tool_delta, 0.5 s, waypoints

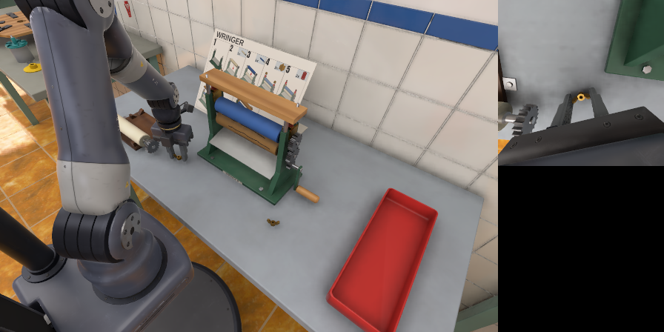R -220 593 600, 0 100 0, 97 0 -25, 33. Camera 607, 1 73 69, 100 -2 0

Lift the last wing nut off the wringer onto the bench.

R500500500500500500539
